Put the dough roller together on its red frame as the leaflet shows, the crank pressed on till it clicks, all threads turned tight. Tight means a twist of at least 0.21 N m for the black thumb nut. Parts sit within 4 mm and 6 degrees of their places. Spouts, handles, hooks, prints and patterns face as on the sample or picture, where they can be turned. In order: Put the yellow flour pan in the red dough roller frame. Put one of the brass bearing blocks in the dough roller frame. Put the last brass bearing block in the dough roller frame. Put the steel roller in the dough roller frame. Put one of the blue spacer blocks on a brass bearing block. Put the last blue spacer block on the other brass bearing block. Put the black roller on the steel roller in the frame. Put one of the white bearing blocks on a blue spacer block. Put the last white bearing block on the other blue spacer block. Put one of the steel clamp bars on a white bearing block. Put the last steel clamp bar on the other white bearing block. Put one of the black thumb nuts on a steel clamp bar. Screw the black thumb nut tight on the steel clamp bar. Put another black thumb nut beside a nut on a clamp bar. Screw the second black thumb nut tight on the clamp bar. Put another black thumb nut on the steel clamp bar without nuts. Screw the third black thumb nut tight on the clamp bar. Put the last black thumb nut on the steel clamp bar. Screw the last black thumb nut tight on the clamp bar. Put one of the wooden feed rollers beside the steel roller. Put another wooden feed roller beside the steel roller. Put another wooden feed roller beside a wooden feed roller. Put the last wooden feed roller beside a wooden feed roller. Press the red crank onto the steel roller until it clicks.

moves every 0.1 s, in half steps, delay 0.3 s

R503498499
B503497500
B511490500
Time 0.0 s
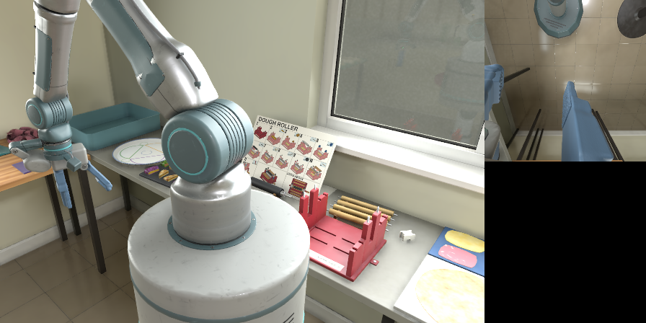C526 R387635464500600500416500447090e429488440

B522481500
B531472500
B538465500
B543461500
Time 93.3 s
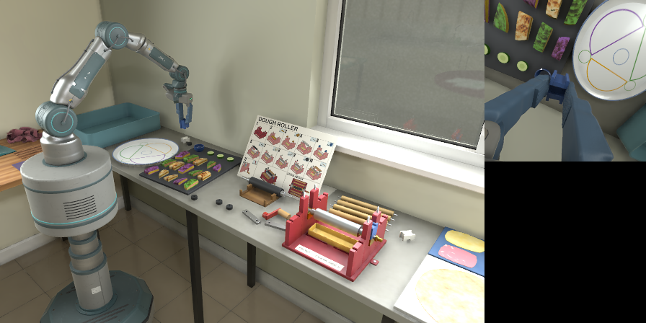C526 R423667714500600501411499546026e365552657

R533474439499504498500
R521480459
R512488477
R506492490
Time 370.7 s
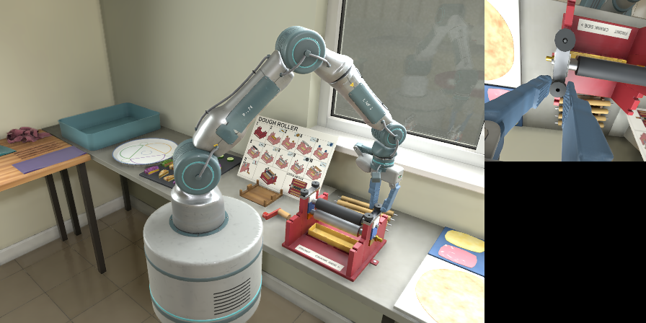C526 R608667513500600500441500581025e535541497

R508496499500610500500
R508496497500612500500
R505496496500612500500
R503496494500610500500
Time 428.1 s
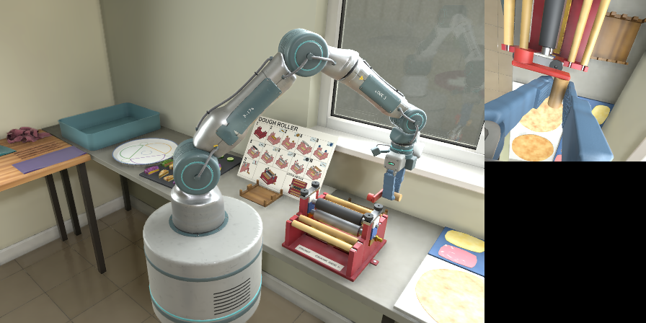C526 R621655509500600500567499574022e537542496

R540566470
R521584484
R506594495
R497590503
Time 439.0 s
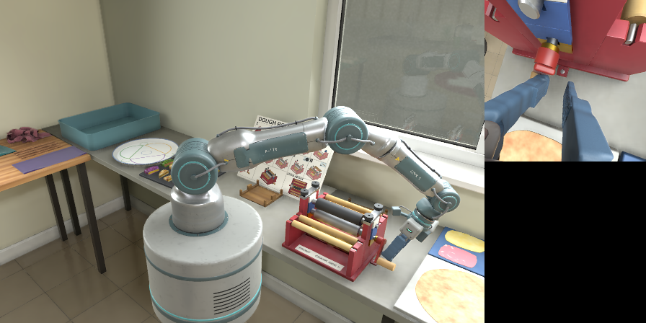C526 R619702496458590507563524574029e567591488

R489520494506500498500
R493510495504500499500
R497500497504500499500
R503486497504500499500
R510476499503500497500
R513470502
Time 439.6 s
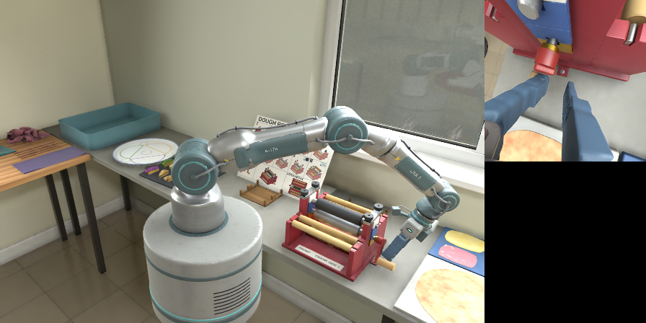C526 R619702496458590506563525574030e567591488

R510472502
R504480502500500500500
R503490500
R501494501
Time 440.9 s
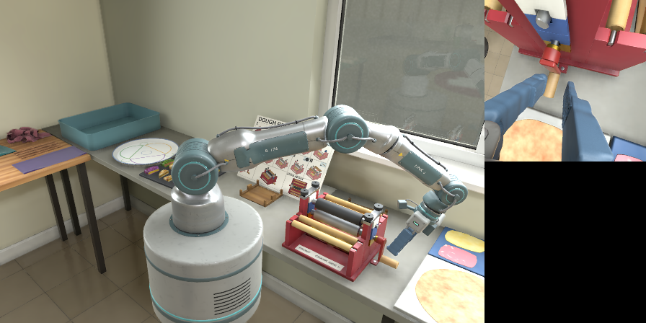C526 R622696496458590507563524574039e567590487

R489524494
R486526496
R486524499
R487520501
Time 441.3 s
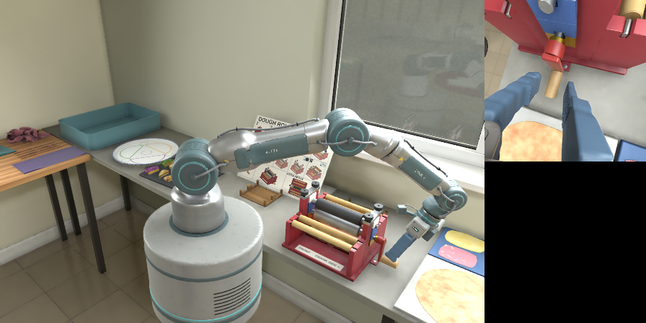C526 R621700493458590507563524574042e567592486

R489514502
R491506502
R496500501
hold
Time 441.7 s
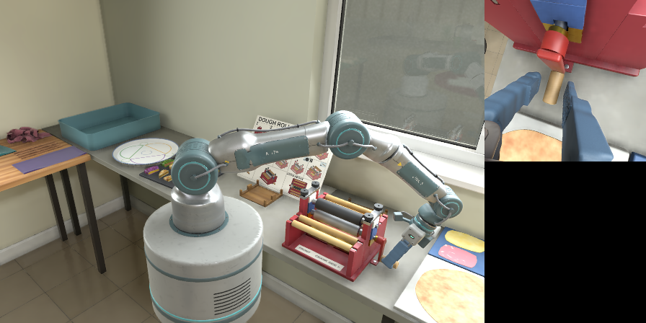C526 R619706493458590507563524574042e567593486

R497498500500500500491
hold
hold
hold
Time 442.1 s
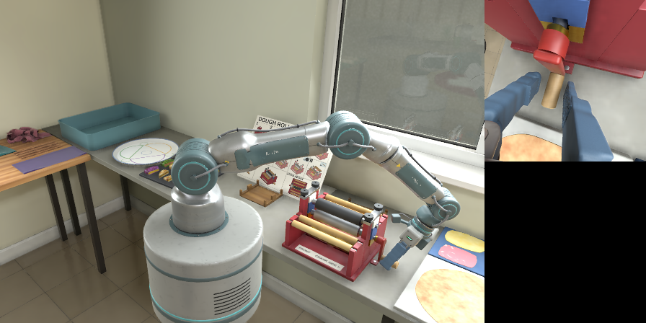C526 R618707493458590507563524574042e567593486

R499496501500500500491
hold
hold
hold
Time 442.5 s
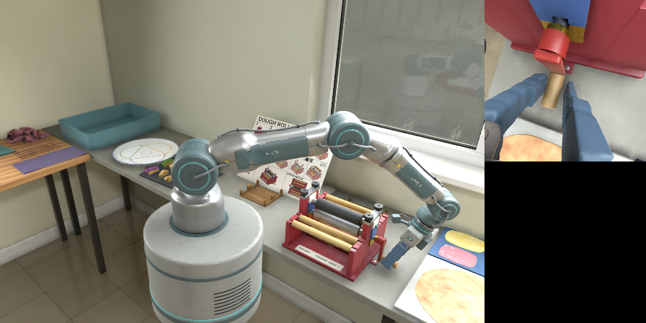C526 R618707493458590507563524574029e568594486

R499498501499500499510
R500498503
hold
R500496503
R501492501
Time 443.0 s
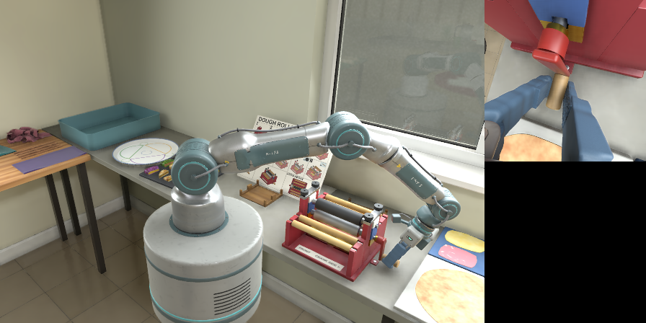C526 R619707493458590507563524574025e568594486

R503486500
R506478497
R509470498
R510468499
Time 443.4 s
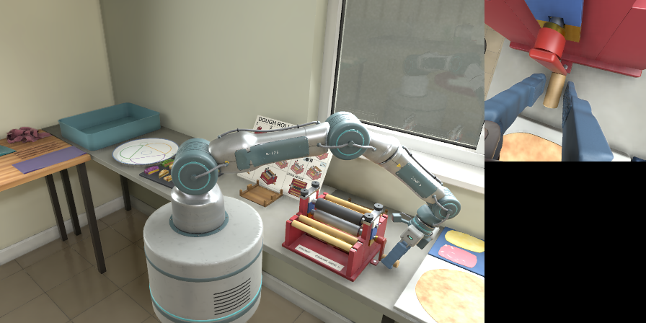C526 R619707494458590507563524574034e568594486

R510470499
R506478497
R501486499
R500492500
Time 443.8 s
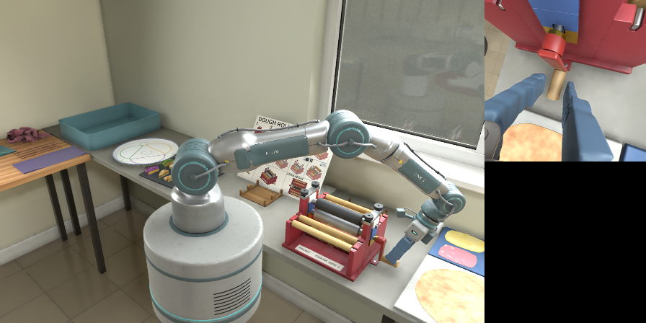C526 R622701493458591507563524574034e567593486

R499494501
hold
hold
R500490500
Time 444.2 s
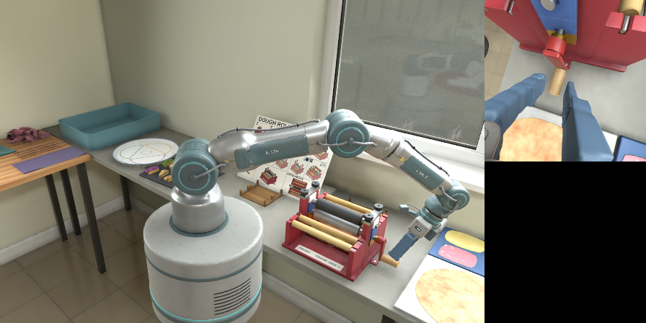C526 R623698493458591507563524574034e567592486

R501482499501500499500
R503464497500500494500
R506448497499500493500
R510426494498500489500
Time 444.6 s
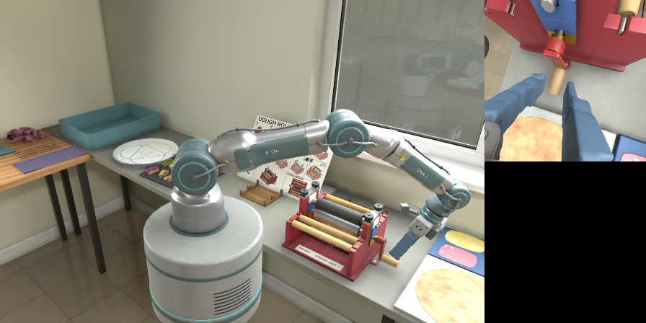C526 R624697493458591507563524574034e567592486

R515416487497500487500
R521410479497500484500
R526414475498500483516
R527426473498500486500
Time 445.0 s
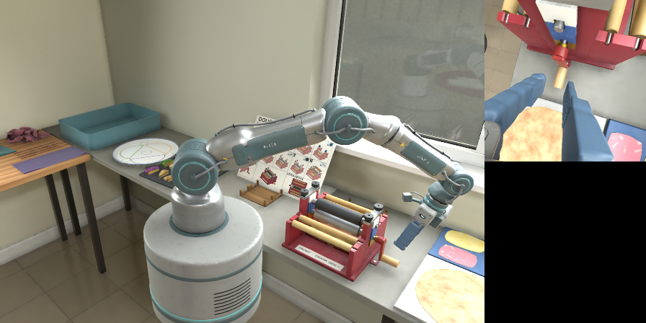C526 R626685492464593506565520573034e565583486

R526442475498500489500
R517462483498500491500
R508476491
R503486495
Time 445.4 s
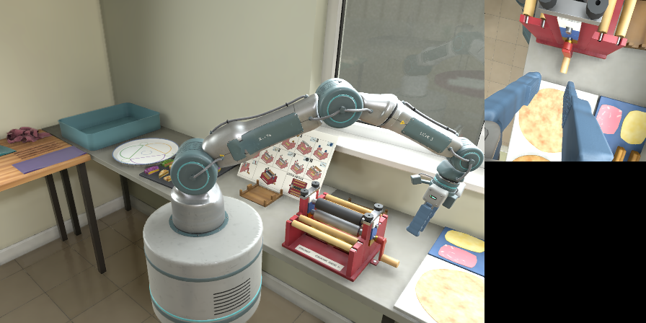C526 R632668486475597504567514573050e560571483

hold
R499496499500500497500
hold
R496496501500500500500
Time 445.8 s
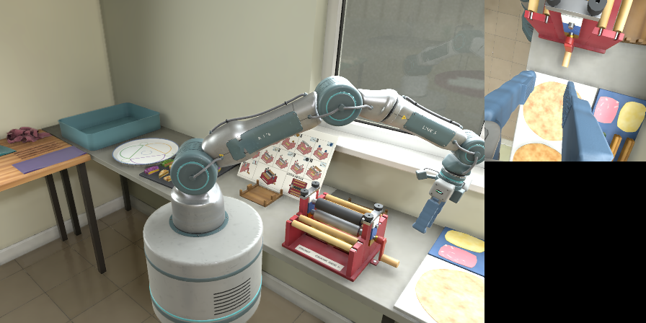C526 R635664484478597504567513573050e559569482

hold
hold
hold
hold
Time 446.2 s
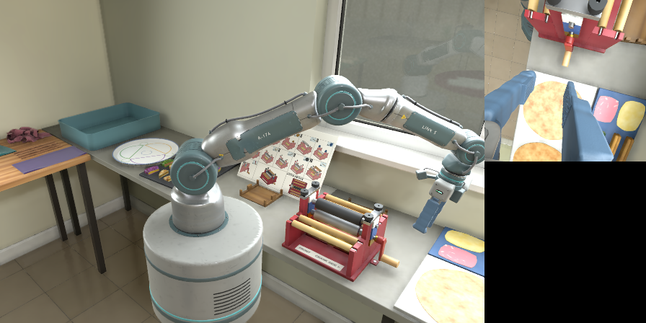C526 R635664484478598504567512573050e558569482

hold
hold
hold
hold
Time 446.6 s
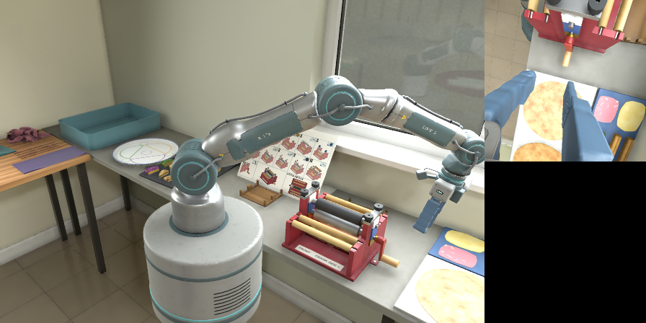C526 R635664484478598504567512573050e558569482

hold
hold
hold
hold
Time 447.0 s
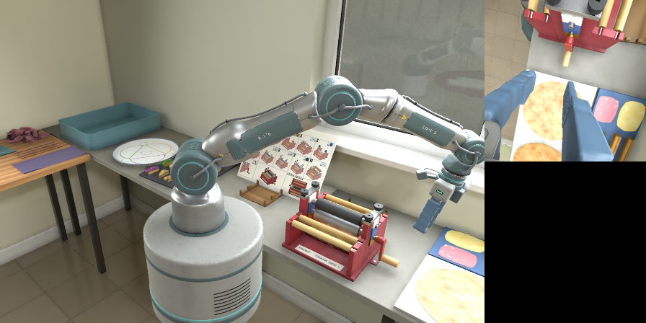C526 R635664484478598504567512573050e558569482

done
